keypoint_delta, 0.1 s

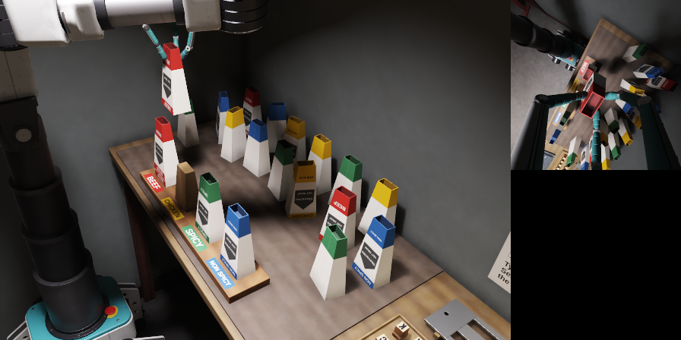R -193 405 1075, 0 100 0, 85 0 53, 33, tips 0 -25 199, 18 12 199, -18 12 199. Base. Camera 1616, 2 58 82, 100 -3 0

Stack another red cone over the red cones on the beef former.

R467518491511500506486500491t500506499i496495499m504495499 B500500500
